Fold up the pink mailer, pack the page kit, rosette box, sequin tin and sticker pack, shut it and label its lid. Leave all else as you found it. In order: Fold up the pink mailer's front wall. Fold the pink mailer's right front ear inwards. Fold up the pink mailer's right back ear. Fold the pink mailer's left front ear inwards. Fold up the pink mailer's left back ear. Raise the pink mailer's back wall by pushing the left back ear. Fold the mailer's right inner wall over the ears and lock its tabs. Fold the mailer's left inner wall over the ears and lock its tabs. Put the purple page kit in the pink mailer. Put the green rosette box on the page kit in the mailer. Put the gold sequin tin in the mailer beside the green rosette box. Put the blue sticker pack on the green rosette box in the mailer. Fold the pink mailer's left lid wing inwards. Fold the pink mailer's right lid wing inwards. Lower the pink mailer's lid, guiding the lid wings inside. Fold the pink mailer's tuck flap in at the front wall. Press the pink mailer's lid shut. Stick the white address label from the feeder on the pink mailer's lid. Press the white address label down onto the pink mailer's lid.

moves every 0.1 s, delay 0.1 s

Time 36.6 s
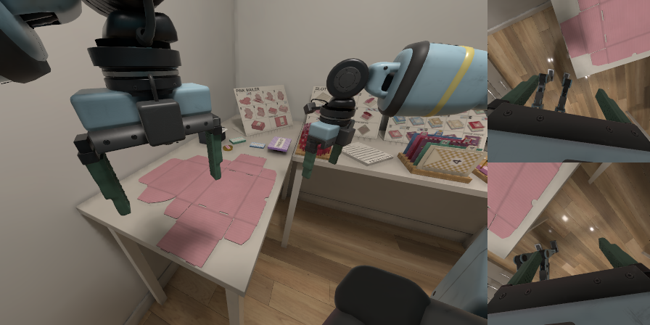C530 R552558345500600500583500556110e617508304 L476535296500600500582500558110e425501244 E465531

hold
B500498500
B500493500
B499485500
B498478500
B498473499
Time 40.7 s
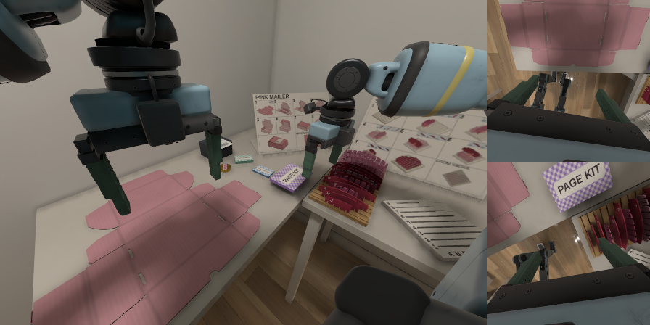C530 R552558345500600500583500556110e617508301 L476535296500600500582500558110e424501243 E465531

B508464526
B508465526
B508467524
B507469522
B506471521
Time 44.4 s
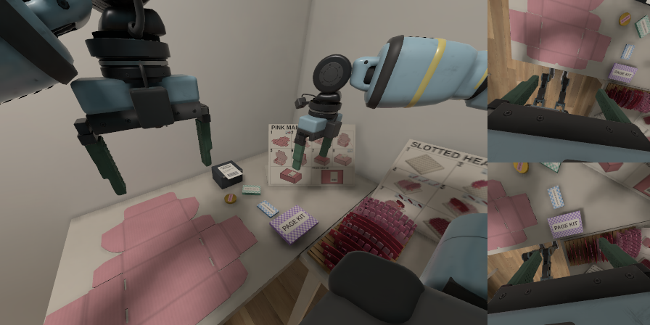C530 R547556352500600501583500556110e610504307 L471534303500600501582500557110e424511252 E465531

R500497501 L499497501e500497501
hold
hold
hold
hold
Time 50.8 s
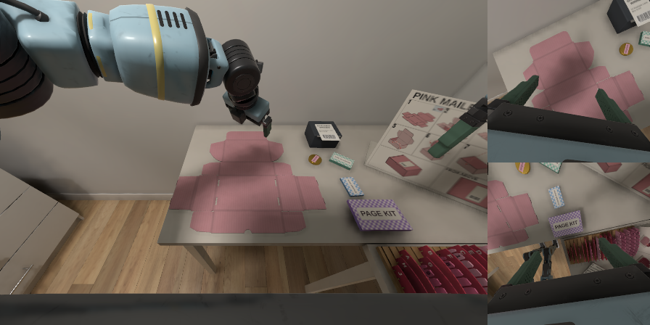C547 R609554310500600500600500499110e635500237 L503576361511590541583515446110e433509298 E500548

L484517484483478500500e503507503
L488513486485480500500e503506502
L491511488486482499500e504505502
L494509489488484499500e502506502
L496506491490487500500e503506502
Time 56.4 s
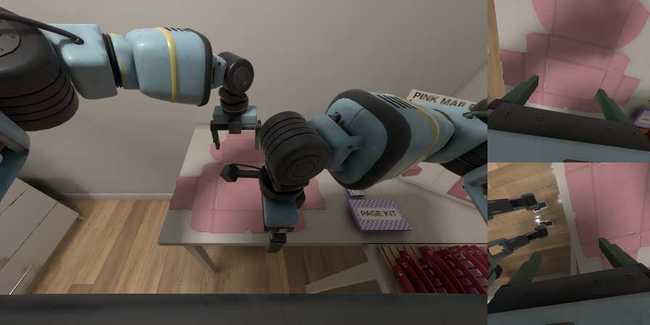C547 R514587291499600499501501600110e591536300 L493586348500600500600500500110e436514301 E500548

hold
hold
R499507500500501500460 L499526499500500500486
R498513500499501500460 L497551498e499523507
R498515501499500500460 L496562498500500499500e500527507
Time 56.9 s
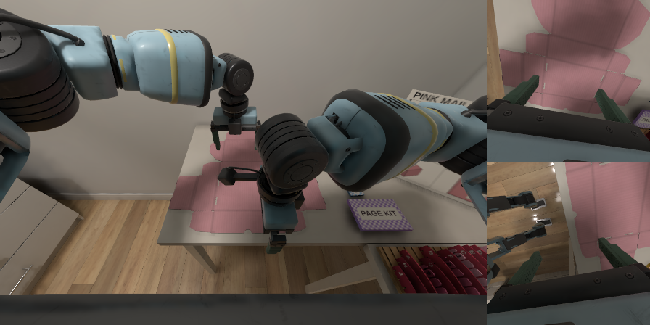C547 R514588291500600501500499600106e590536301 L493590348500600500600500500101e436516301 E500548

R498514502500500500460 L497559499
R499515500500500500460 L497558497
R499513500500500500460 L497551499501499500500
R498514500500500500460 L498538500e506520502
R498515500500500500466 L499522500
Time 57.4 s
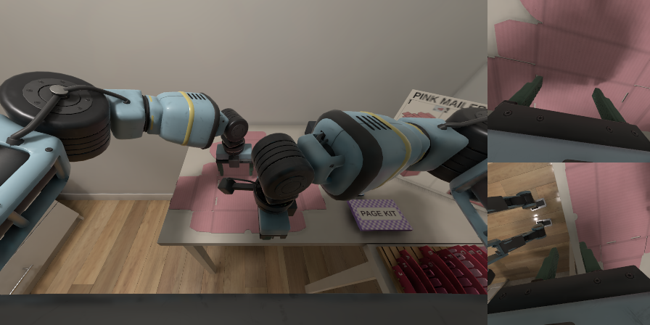C547 R513596291500600500500500600034e590541301 L491622347500600500600500500096e437533305 E500548

R498515500 L500509500
R498514501e499506500
R498515502e499506500
R499514502e499506500
R499515501e499508500
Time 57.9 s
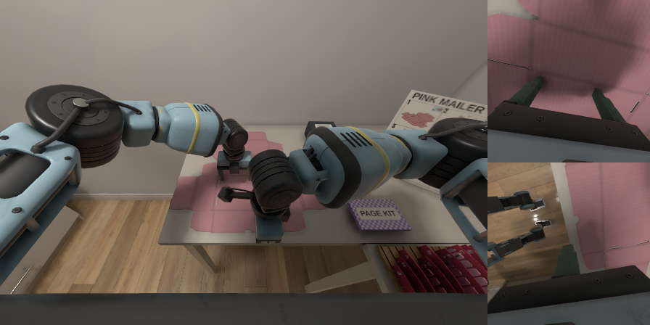C547 R512605291500600500500500600000e588546301 L491627348499600501600501501096e439535305 E500548

R498514501e499508500
R498514501e498508500
R498514501
R498514501
R498514501
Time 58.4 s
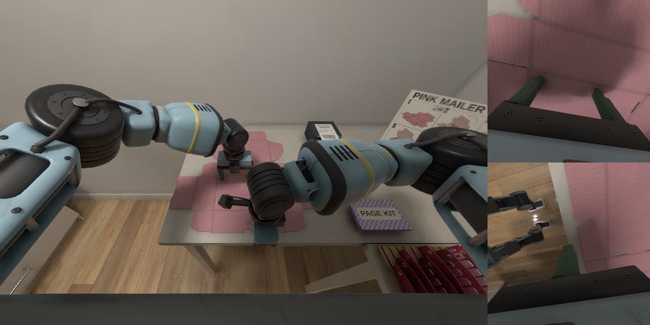C547 R511612292500600500500500600000e587550301 L491626347499600501600501501096e439535305 E500548

R499515501
R499515500
R498514500
R498514501
R499517502
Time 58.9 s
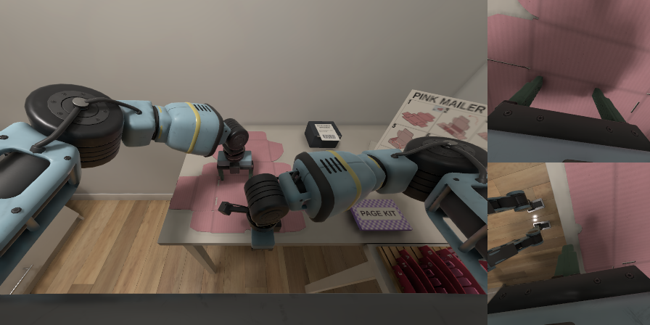C547 R510620292500600500500500600000e586555301 L491626347499600501600501501096e439535305 E500548

R500519501
R500513501
hold
hold
L500506500
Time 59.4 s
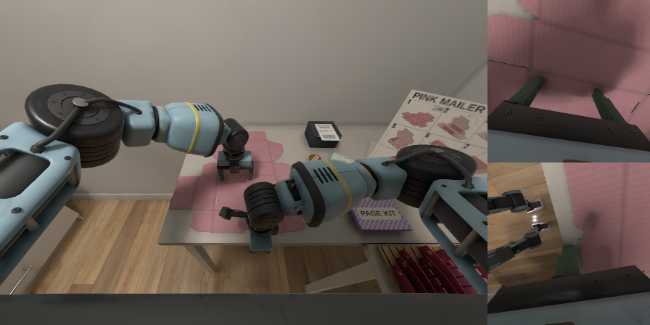C547 R510627292500600500500500600000e586559300 L491627347499600501600501501096e439535305 E500548

L500509500
L500511500
L500514500
L500515500
hold
hold
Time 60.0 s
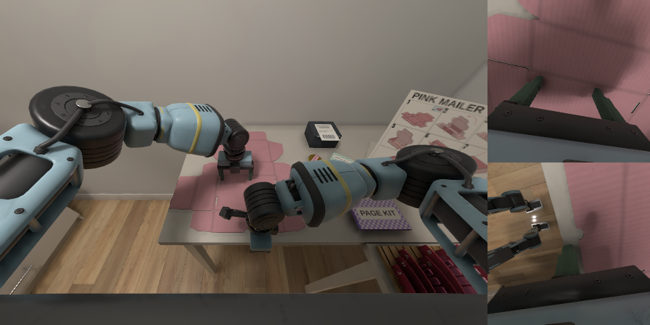C546 R510627293500600500500500600000e586559301 L491627348498600501600502501096e439536306 E500548

R500501504 L500516500
R500502507
R500502512
R500502514
R500502511 L500517499
hold
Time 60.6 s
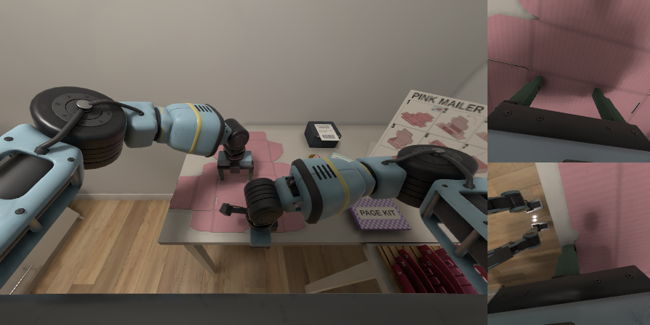C546 R510627295500600499500501600000e586559301 L491627348498600501600502501096e439536306 E500548

hold
hold
R501502506
R501502508
hold
hold
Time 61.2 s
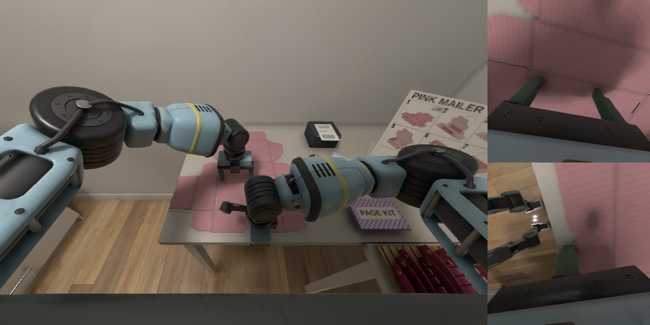C546 R510627296500600499500501600000e586559301 L491627348498600501600502501096e439536306 E500548

R501500508504501500500
R500497507508501500500e500493502
R500494507515500501500e499489503 L500517499
R500491508521499503500e498491502
R500487510525499505500
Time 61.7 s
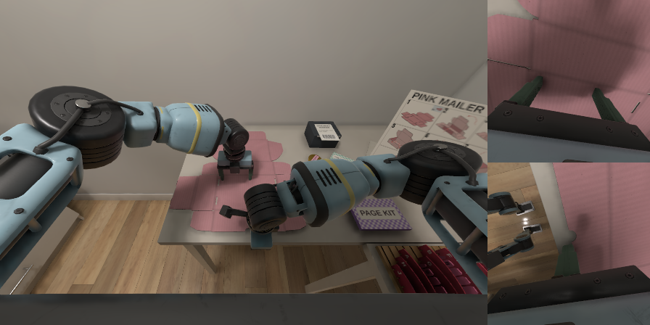C546 R510625296499599513500487599000e586556301 L491627348498600501600502501096e439536306 E500548

R499484512525498508500
R499479517517496512500
R499475523508495515500
R499478532499494517500
R498485538493494517500
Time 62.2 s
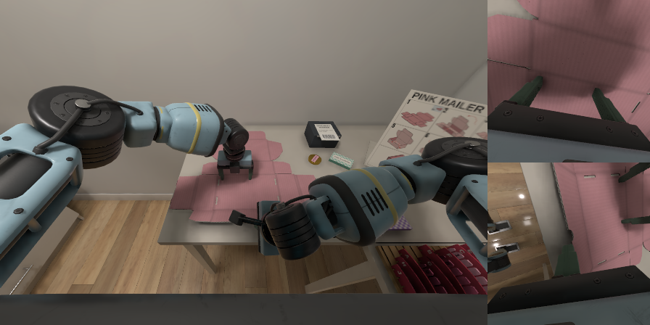C546 R510615301479590539500460592000e593553300 L491627349498600501600502502096e439536306 E500548

R498493543492495514500e531490485 L501518498
R499501538492496511500e517494490 L501519497
R500505532494498507500
R500510527495500503500 L500518497
R500512521
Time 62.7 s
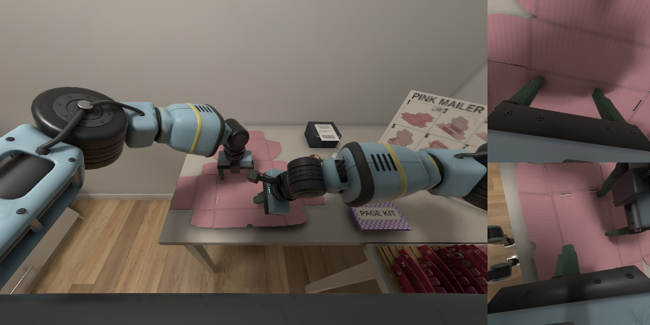C546 R510614320459588525500473596000e607550293 L491627349498600501600502501096e439536306 E500548

R500512516499500500500
R500508509
hold
hold
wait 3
R500502503
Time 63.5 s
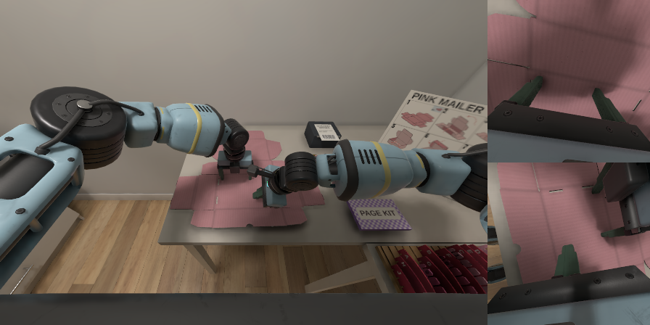C547 R510618325459588524500474597000e605551294 L491627349498600501600502501096e439536306 E500548

hold
hold
hold
R500498494493501489500
R501496486486501477500
R500494482484501473500
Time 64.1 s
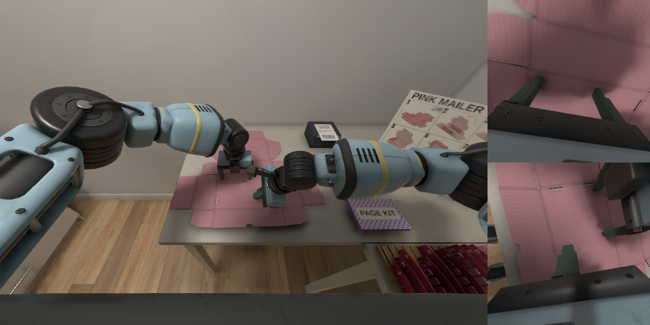C546 R510618324465591520500478598000e602550296 L490627349498600501600502501096e439536306 E500548

R502495478485501474500e456480518
R502497465489501482500e470486511
R501500452495501492500e488494504
R502506451498500497500e497501501
R502513461
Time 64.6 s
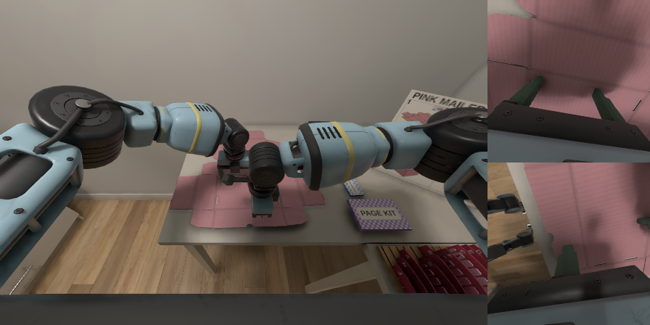C547 R511615306499600500498500600000e586541303 L491626348498600501600502501096e439536305 E500548

R500518478
R500520493
R500522501
R500520502
R500513501
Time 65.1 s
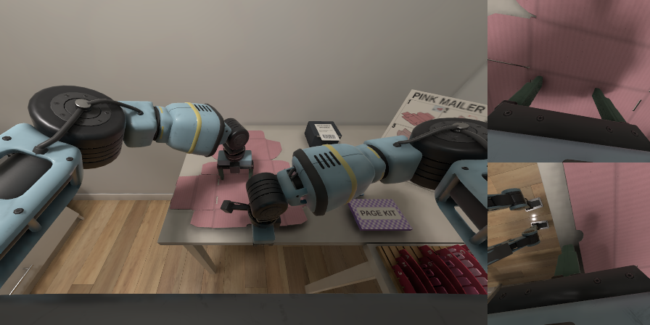C547 R511624295500600500497500600000e585547303 L491626348498600501600502501096e439536305 E500548

hold
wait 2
R500502503
R500502505
R500502508
R500502511
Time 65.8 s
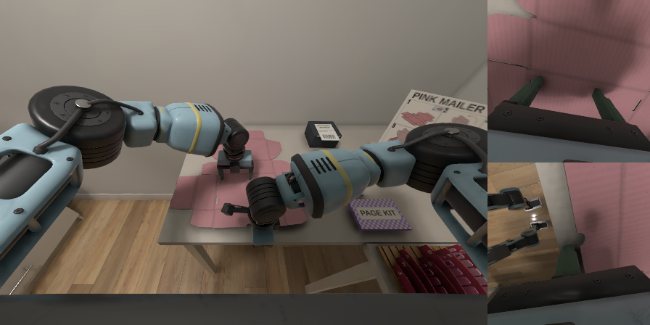C546 R511626295500600500497501600000e584549303 L491626349498600501600502501096e439536306 E500548

R499502512
hold
hold
hold
R500502506
R500502508
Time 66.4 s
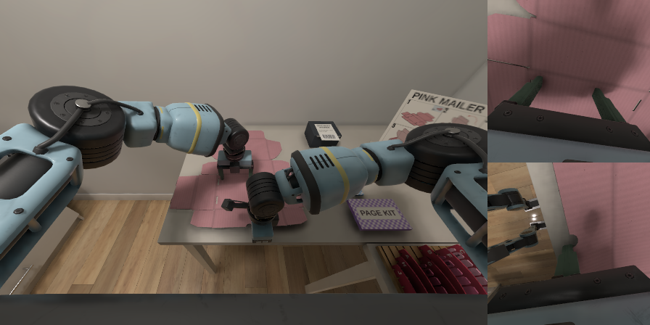C546 R511626298500600499497501600000e584549303 L491627349498600501600502501096e439536306 E500548

hold
hold
hold
R500500508504500500500
R500498509508500501500
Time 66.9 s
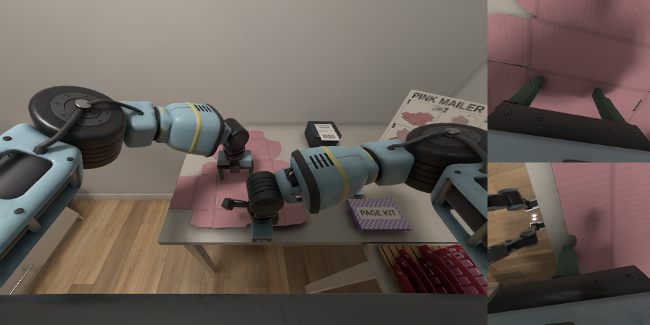C546 R511626299500600499497501600000e585549303 L491627349498600502600502501096e439536306 E500548

R500495509514500501500e499490501
R500492508521500503500e498489501
R500489509525499506500
R500486509524497509500
R500480513515496512500
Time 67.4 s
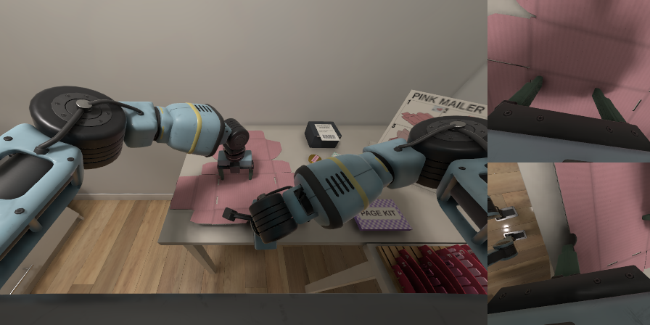C547 R511622301494594532497468595000e585545303 L491627349498600501600502501096e439536305 E500548

R500477517505494514500
R500480525497494515500e542487484
R500485532491494516500e540487482
R500493537490495514500e530492485
R500500538492496510500
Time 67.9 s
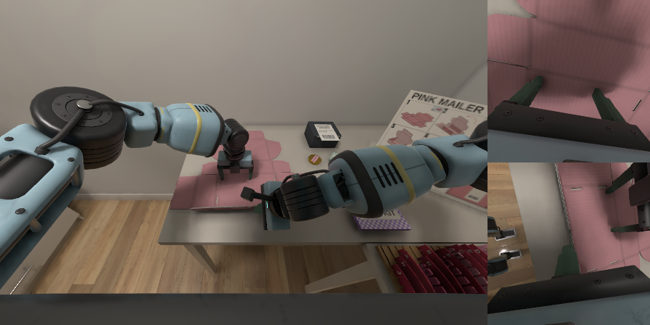C546 R511613312466589531497466594000e601541297 L491627349498600502600502502096e439536306 E500548

R499506535494498506500
R500511530495500502500
R500513523
R500513518
R500509511
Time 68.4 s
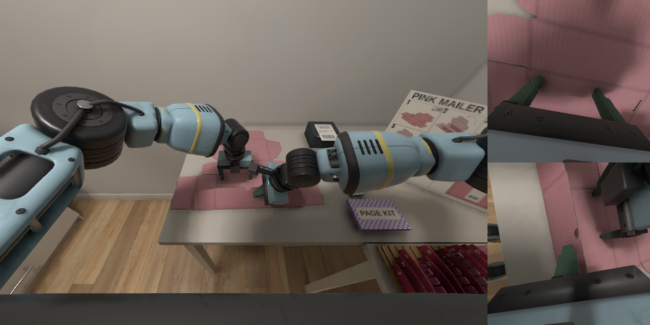C547 R510617326458588522497474597000e604542296 L491627349498600501600502502096e439536306 E500548

hold
R501504507
hold
hold
hold
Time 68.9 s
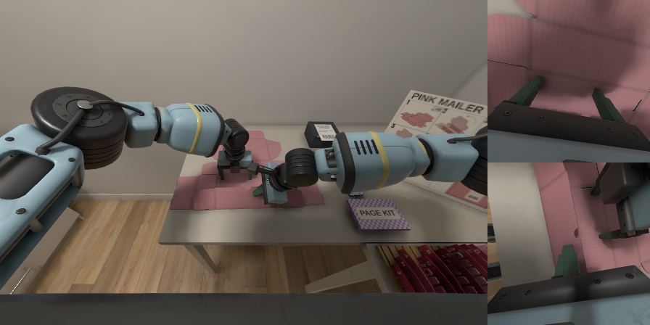C546 R510618327458588522497474597000e603543296 L491627349498600502600502502096e439536306 E500548

hold
hold
hold
hold
hold
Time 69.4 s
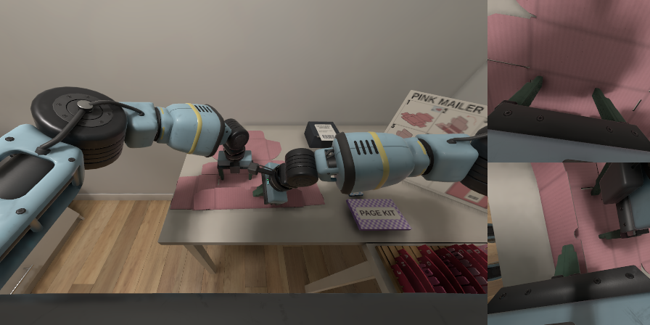C546 R510618327458588522497474597000e603543296 L491627349498600502600502502096e439536306 E500548

R508495494498501498500
R515487482497501495530e509483495
R521488474497502492500
R524494472497503490500
R526500473499502491500
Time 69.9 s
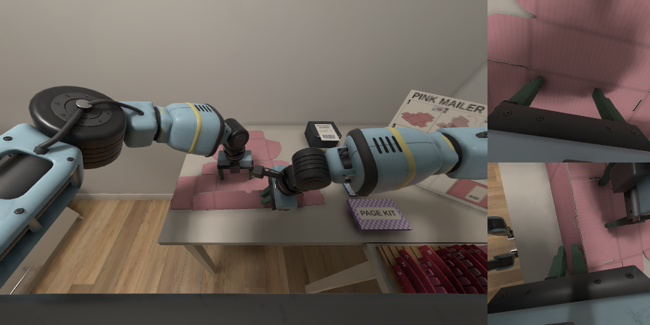C547 R517613318466592520497477597019e606537294 L491627349498600501600502502096e439536306 E500548

R527505474501502492532
R529509475501502493500
R533512477502502493500
R540517480503502493500e522505482
R543520484503501493500
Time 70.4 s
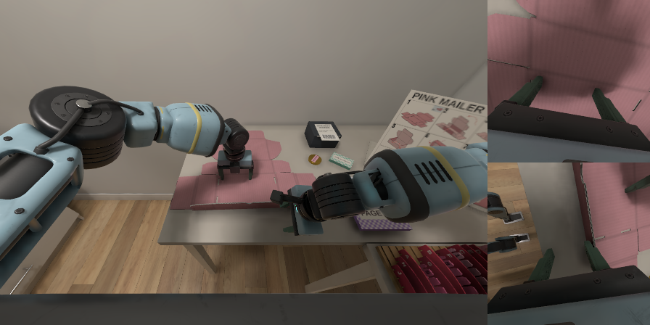C547 R533616304480595524497475597058e615537288 L491627349498600501600502502096e439536305 E500548

R529513492
hold
hold
R499501502
R501501504
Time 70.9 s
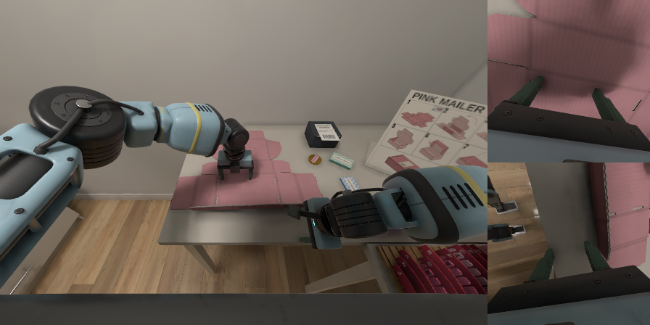C547 R543621300485595527496473596058e623539281 L491627349498600501600502502096e439536305 E500548

R504501514499501499500
R506500525497501499500
R501497531
R493494531
R484493528e482490516
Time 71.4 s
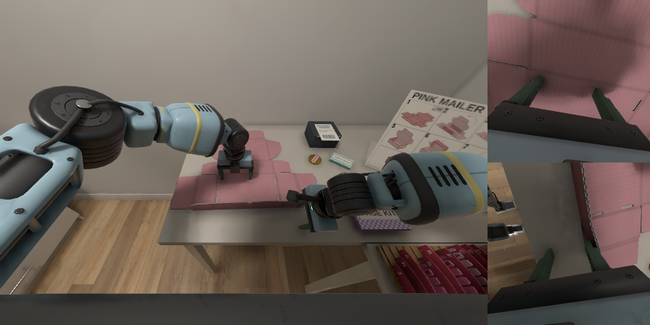C547 R544620310486596524497475597058e622537282 L491627349498600501600502502096e439536305 E500548

R477493524500499500494
R473495516
R473497510501500501487
R475500505
R477502501500500500484
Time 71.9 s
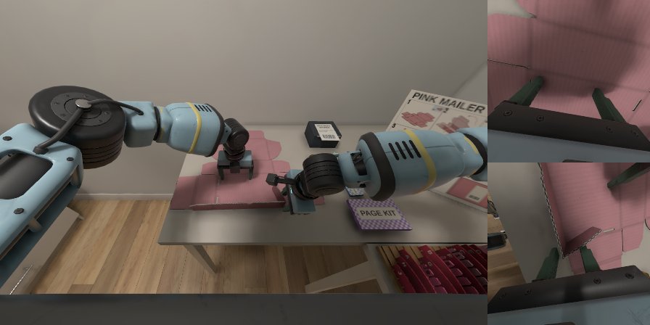C547 R532617319485596524497475597039e610534291 L491627348498600501600502502096e439536305 E500548

R478504495
R480506491500500500488
R488505493
R496503498
R499501501499500500497
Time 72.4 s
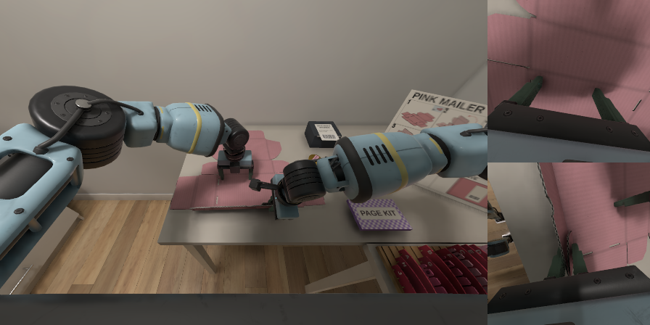C547 R523618316486596525497474597014e602536296 L491627348498600501600502502096e439536305 E500548

R500501501499499500518
R502501502
R507500506499500500528
R514498509e510494494
R520497509500500500513e517493490
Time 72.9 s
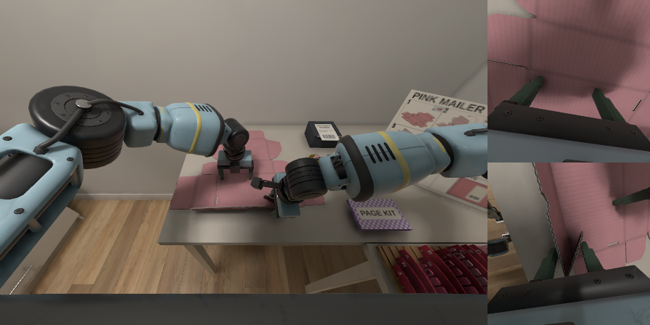C547 R524617317486596524497475597046e603536296 L491627348498600501600502501096e439536305 E500548

R526499505e522496486
R530501501499501500460e525498483
R533504501497504500460e525500482
R532506508494510499460
R526506528489520496460
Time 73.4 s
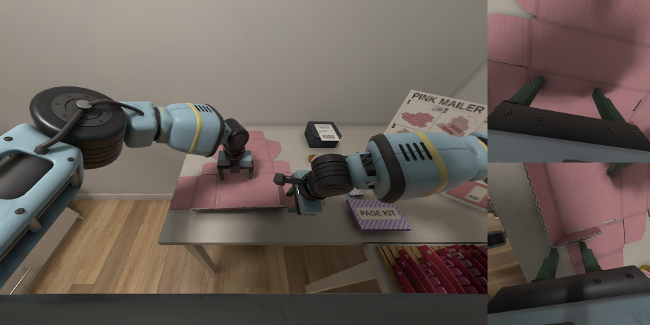C546 R540618318487597523501477597034e614534288 L491627349498600501600502501096e439536306 E500548

R518503548484528494500
R512503555483533495500
R511503553486536497500e466506522
R510504548492539499500e473507516
R508504544497542499500e477507512
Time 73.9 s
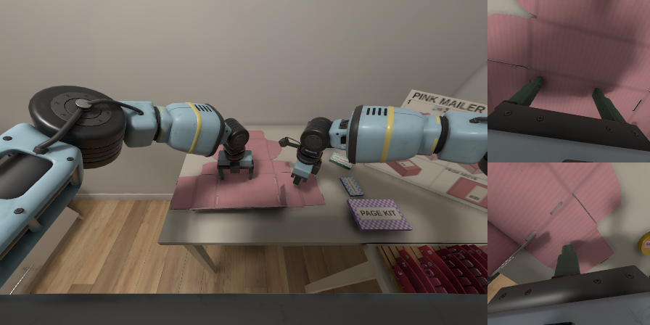C547 R548619342500600500554500584000e605536295 L491627348498600501600502501096e439536305 E500548

R508506541500543499500e478508511
R507506540501543499500e478510510
R506512532500543499500e479512508
R504515524500540500500e481511507
R503515514501526500500e490511504
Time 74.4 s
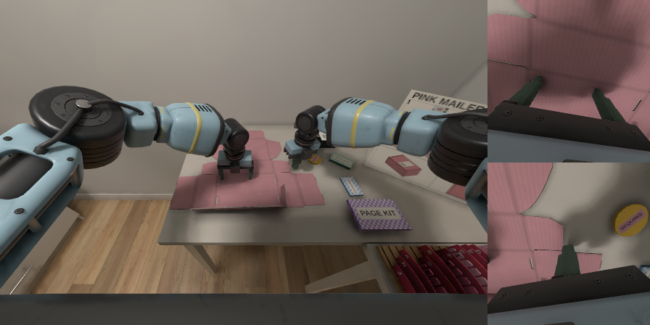C547 R552623361500600499598500520000e592541301 L491627348498600501600502501096e439536305 E500548

R501514506501511500500e496508501
R500510502e498504501
R500503502e500501500
hold
hold
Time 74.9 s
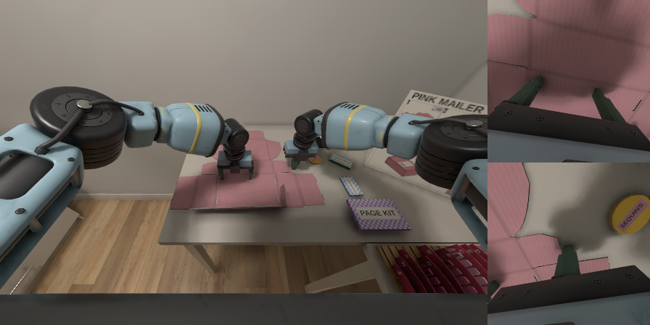C546 R552627363500600500600500503000e589544302 L491627349498600501600502501096e439536306 E500548

R498503502
R495503502
R492503502
R491503501
hold
R494503501
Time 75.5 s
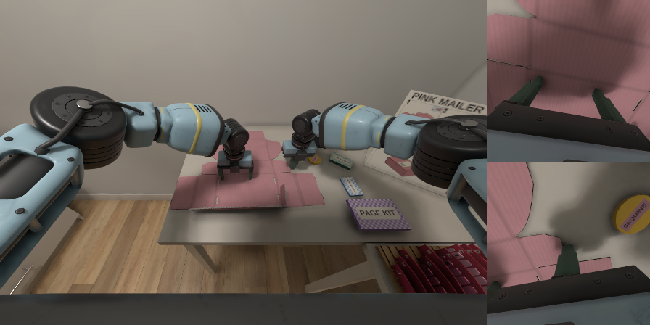C546 R551627364500600500600500503000e588544302 L491627349498600501600502501096e439536306 E500548

L501518497
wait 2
R494501501499499504500
R493499501499500507500
R493495501500500514500
R492492501500499520500
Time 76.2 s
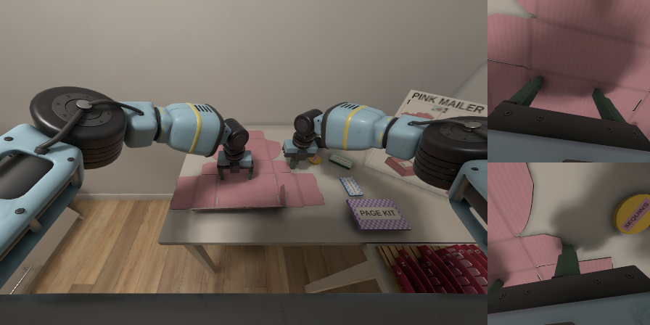C547 R551626363495600500600505502000e589545302 L491627349498600501600502501096e439536306 E500548

R490489501499499523500
R488486501499499523500
R482481501499499515500e509500496
R474479500500499507500e498491503
R465483500e490490505
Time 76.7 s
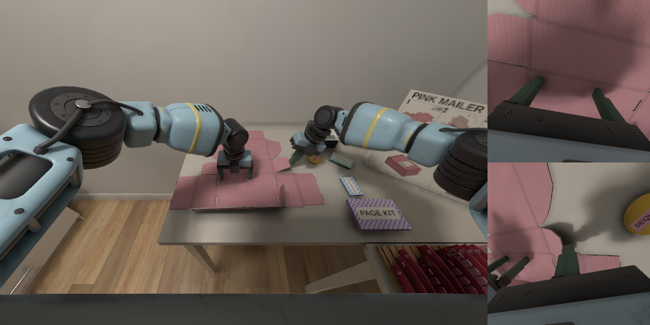C546 R546617363464593499593536502000e599547297 L490627349498600501600502501096e439536306 E500548

R465490501500500501500
R466497501
R466504500500500502500
R469513500500500504500
R476520501499500505500
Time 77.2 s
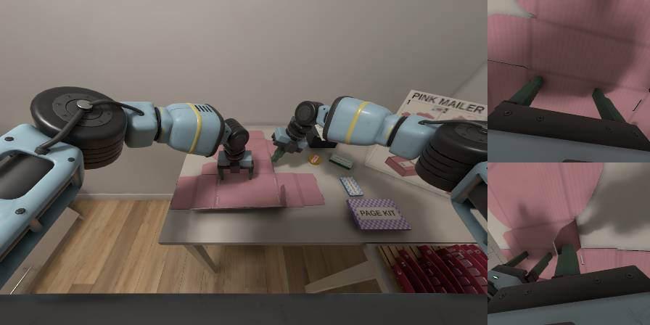C547 R528615363461592499592539503000e592546301 L491627349498600501600502501096e439536306 E500548

R484524501
R490524501e489511502
R495515502
hold
R500502502
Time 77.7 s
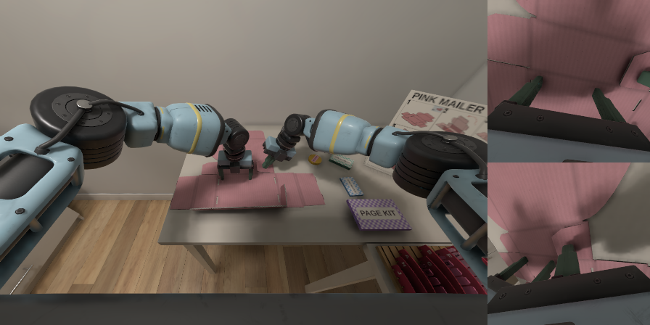C547 R521624362458591498591542503000e586552302 L491627349498600501600502501096e439536306 E500548

hold
hold
hold
R502493503 L494492495499506498462
R505484504 L486469493499512498500e473475497
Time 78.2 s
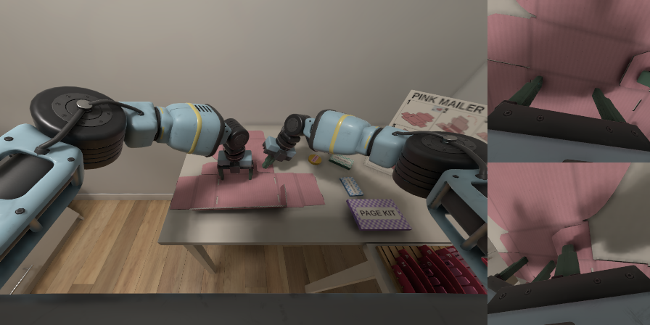C547 R521624362458591498591542503000e585552302 L491627348498600501600502501096e439536305 E500548

R510477503501500498500 L482457492502519497500e466465494
R512478496500499496500 L481464486503525497500e465470492
R506482478500499492500 L480475484504528498500
R497488459500500489540e516470495 L479481484504529498500
R487499450500500484540e501469499 L479485480504530498500
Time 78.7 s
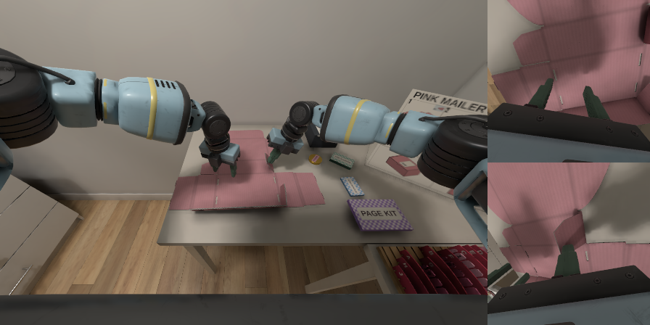C547 R525612356466594499594534503000e591543300 L481609341503600504592499460058e423522301 E500548

R482510451500500479540e479475506 L480487476504531499500
R480526463500500478540e462489511 L482493465506531501500
R482535478500500482533 L484498455509529502500
R489533489500500489500 L485503447510529503500
R495524496 L487505445509529503500
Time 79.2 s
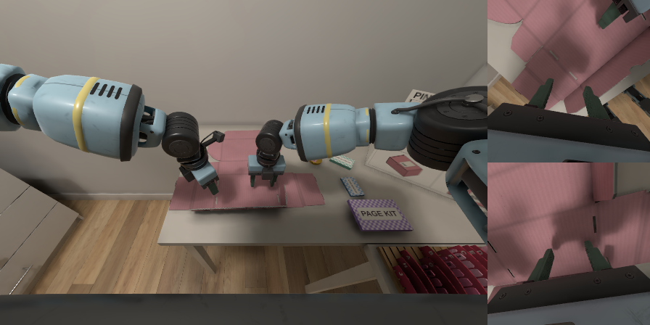C547 R516623337499600499600501504064e580535303 L471605322508599513555507417058e405514294 E500548

R499513500 L489505444509529503500e475505488
L488507445510528503500e477510490
L490515459508523502500e480521495
L493524475505517502500e487532502
L496533494503509501500e490541504
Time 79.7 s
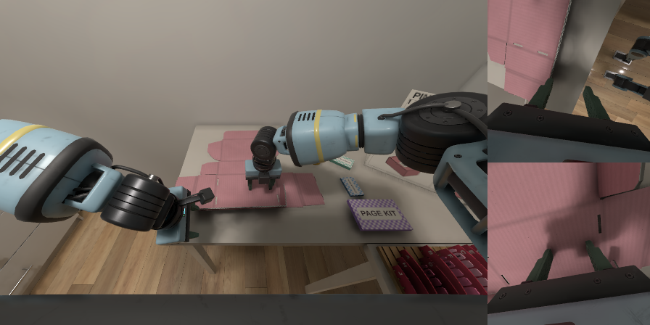C547 R516625338500600500600500503063e577537304 L465609296513596524510523403058e392517288 E500548

L499535507e496538505
R500509499 L499527507e500526504
L500510504e501508502
L500500502500500500500
L500501501
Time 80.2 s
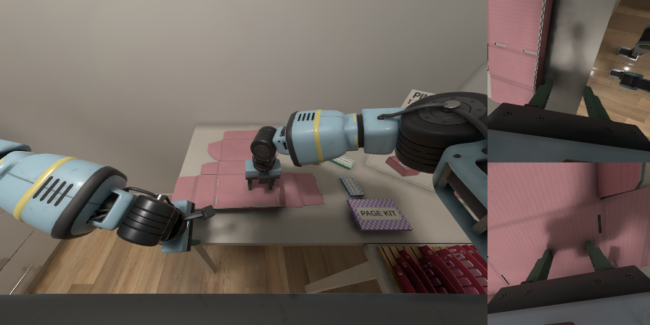C547 R515625338500600500600500503064e576537304 L465621297513596526504525403058e390532290 E500548

hold
R500511499
R500514499
R500515499
R500516499
hold
